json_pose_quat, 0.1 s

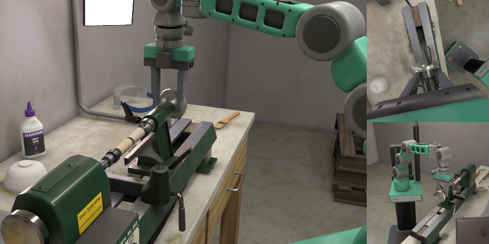R 522 298 1158, 0 0 -100, -62 -78 0, 50. Camera -441 627 1507, 87 -33 -36, -35 -94 3
{"arm": {"position": [0.522, 0.298, 1.158], "rotation": [0.000, 0.944, -0.331, 0.000], "gripper": 0.050}}

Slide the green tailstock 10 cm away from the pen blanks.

{"arm": {"position": [0.522, 0.298, 1.146], "rotation": [-0.001, 0.943, -0.332, 0.000]}}
